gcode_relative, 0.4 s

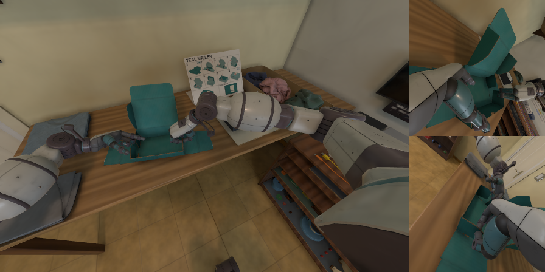R 649 -115 59, 22 -6 -97, 27 96 0, 0, tips 24 47 133, 28 66 135, 9 54 83. L 704 102 86, -61 -77 -20, -77 51 39, 75, tips 21 8 153, 21 -122 155, 9 -54 93. Base. Camera 211 -33 592, 60 -27 -75, -42 -91 0

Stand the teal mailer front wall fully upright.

T1 G91 G1 X12.8 Y-2.3 Z-12.1 A-0.5 B-1.6 C-0.2 S0.0
T1 M100 (middle) 0.0 1.0 -2.5
T2 G91 G1 X2.5 Y1.2 Z12.3 A-1.3 B-4.7 C0.7 S81.6
